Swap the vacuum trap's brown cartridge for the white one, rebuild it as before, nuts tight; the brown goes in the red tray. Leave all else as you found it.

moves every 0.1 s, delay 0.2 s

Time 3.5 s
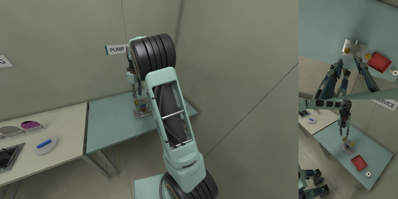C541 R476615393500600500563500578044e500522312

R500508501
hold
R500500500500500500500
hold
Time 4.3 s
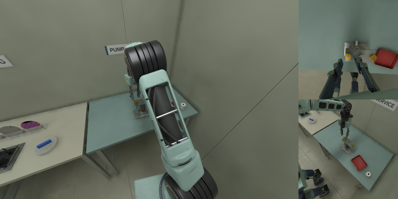C541 R473620396500600500576500565044e497525315

R499519501
R499520501
R500518499
R500514500
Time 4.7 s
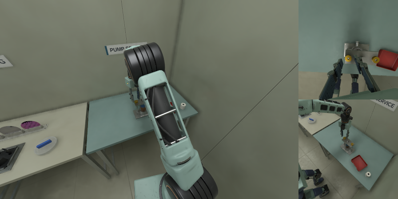C541 R473626396500600500576500565044e496527316

R500507500
hold
hold
R500499500500500500460
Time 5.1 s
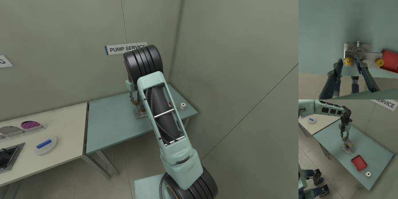C541 R472631396500600500576500565044e496528317

R500500500500500500460
R500500500500500500460
R500500500500500500466
hold
hold
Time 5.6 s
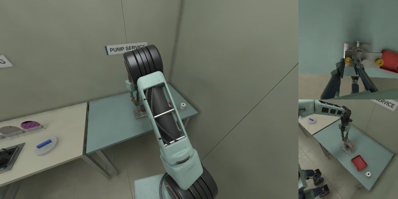C541 R473631396500600500576500565027e496528317

hold
hold
R500500500500477500500
R500500500500453500500
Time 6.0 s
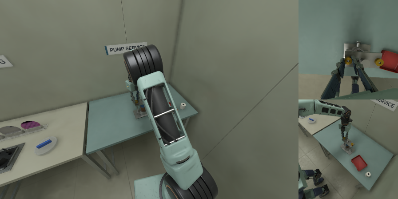C541 R473631396500600500576500565026e495528317

R500500500500445500500
R500500500500444500500
R500500500499444500500
R500500500499445500500
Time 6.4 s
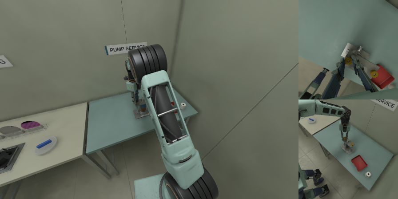C541 R472631396500600500531500595026e499528319

R500500500499444500500
R500500500499444500500
R500500500499444500500
R500500500499444500500e516502508
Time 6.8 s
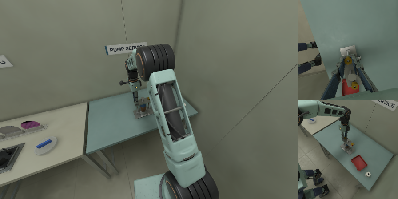C541 R472631396500600501450500587026e504527321

R500500500499444500500
R500500500499445500500
R500500500499445500500
R500500500499444500500
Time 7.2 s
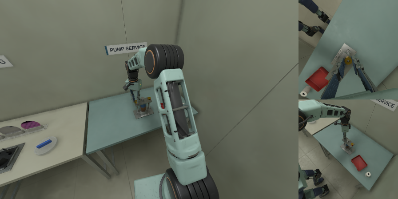C541 R472631396500600501402500520026e510528323

R500500500499445500500
R500500500500445500500
R500500500500445500500
R500500500500444500500
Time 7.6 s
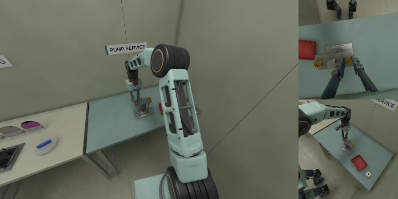C541 R473631396500600500419500441026e515529326

R500500500499444500500
R500500500499444500500
R500500500499445500500e515508508
R500500500499445500500
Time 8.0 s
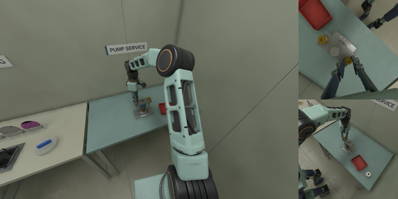C541 R473631396500600500490500401026e520531328

R500500500499445500500
R500500500499444500500
R500500500499444500500
R500500500499445500500
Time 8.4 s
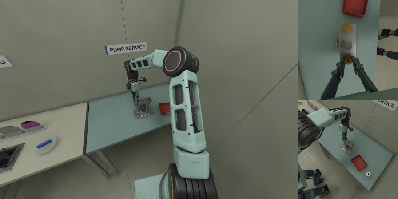C541 R473631396500600501566501425026e526533331

R500500500499444500500
R500500500499447500500
R500500500500468500500
R500500500500489500500
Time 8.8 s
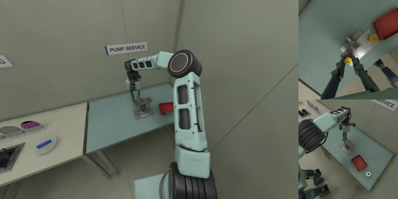C541 R473630396500600500600500499026e531537334

hold
hold
R500500500500523500511e497498499
R500500500500546500500
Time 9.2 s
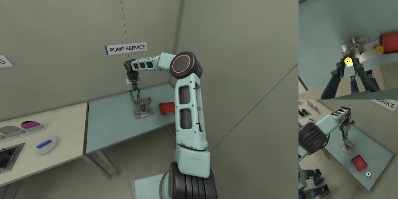C541 R473630396500600500596500528026e533539335

R500500500500556499500
R500500499500556499500
R499500500501556500500
R500500500501555500500
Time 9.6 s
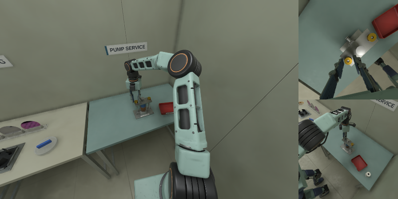C541 R473631396500600500597500474037e530536334

R500500500500556500500
R500500500500556500500
R500499500500556500500e490495495
R500499500500555500500
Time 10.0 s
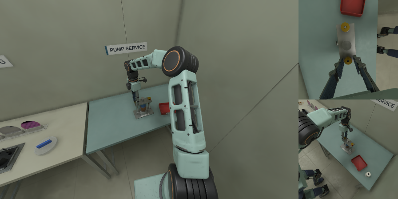C541 R472631396500600500545500411037e524533330

R500500500500555500500
R499500500500556500500
R500500500500556499500
R500500500500555499500
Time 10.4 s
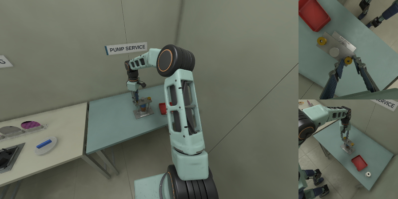C541 R472630396500600500465500406037e519530328

R500500500500556500500
R500500500501556500500
R500500500501555499500
R500500500500555500500
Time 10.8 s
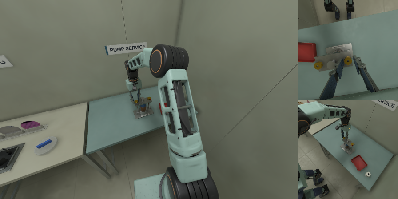C541 R472631396500600500407500464037e513529325

R500500500500555500500
R501500500500556500500e491499496
R500500499500556500500
R500500500500555500500
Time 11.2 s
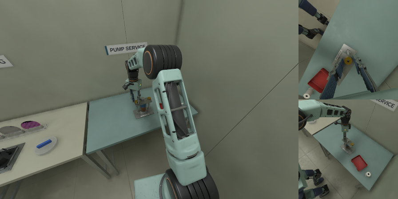C541 R473631396500600500411500545037e508528322

R499500500500555499500
R500500500500548499475
R500500500500510500500
R500500500500468500500
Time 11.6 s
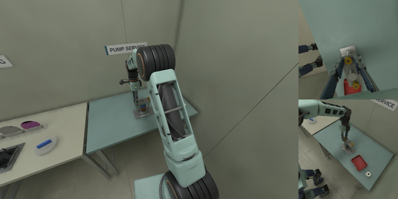C541 R472631396500600500474500596037e503528320

R500500500500448500500
R500500500500444500500
R500500500500444501500
R500500500500444501500
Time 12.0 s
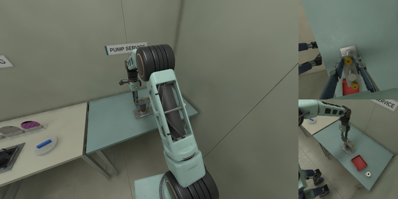C541 R472631396500600500450500587036e504528321

R500500500500445500500
R500500500499444500500e516503507
R500500500499444500500
R500500500499444500500
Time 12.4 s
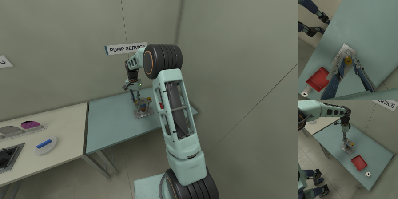C541 R472631396500600500402500521026e509528323

R500500500499445500500
R500500500499445500500
R500500500499444500500
R499500500499445500500
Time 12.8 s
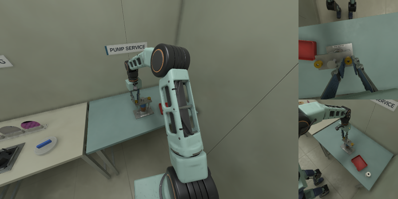C541 R473630396500600500419500442026e515529325

R499500500499444500500
R499500500499443500500
R499500500499445500500
R499500500499445500500e515509509
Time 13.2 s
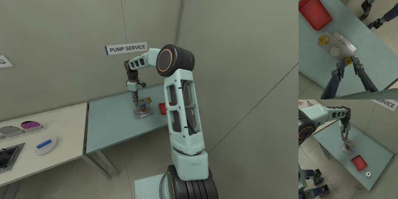C541 R473630396500600501489501401026e520530328

R499500500499445500500
R500500500498444500500
R500500500498444500500
R500500499499444500500
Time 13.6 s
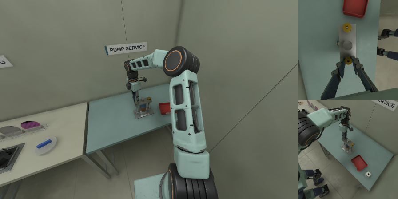C541 R472630396500600501566501425026e526533331

R500500499499444500500
R500500499499449500500
R500500499499468500500
R500500499500488499500
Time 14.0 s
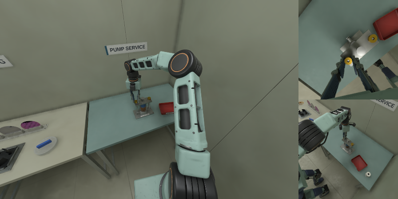C541 R473630396500600500600500499026e532537334

hold
hold
R500500499500523500511
R500500499500547500500
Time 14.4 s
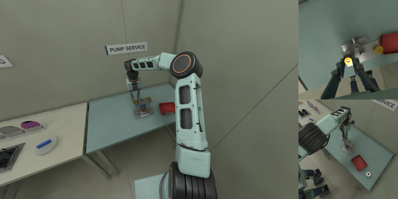C541 R472630396500600500596500528026e533539335

R500500499500556499500e489493495
R500500501500557499500
R500500501500556500500
R500500500500556500500
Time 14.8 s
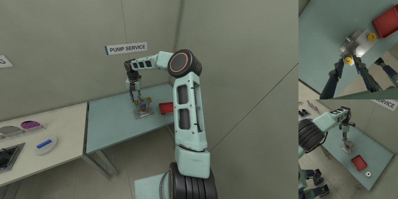C541 R472630396500600500597500474037e530536333

R500499500500555500500
R500500500500556500500
R500500501501557499500
R500500500500556499500
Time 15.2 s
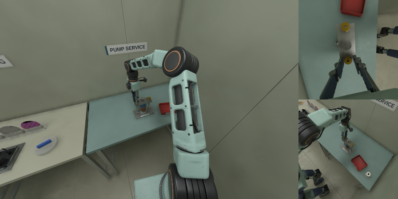C541 R472630396500600500546500411037e525533331

R500499500500555500500
R501500500500556500500
R500500500500556500500
R499500500501555499500
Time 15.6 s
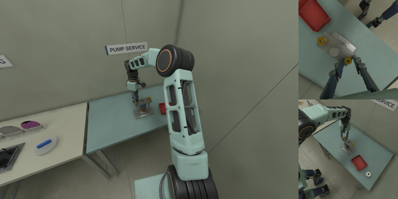C541 R473630396500600500465500406037e519530327

R500500500501556499500e490497495
R500500500500556500500
R501500500500556500500
R500500500500556500500
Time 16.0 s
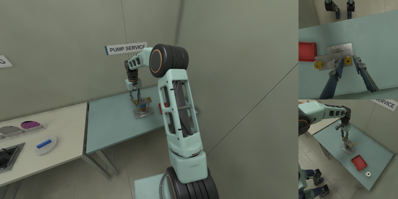C541 R472630396500600500407500464037e514528325

R499499500501556500500
R500499500501556500500
R500500499500555500500
R500501500500555500500
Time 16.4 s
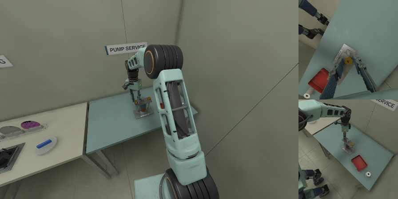C541 R473630396500600500411500546037e509528322

R500501500500556500500
R500500500500548500475
R500500500500510500500
R500500500500468500500
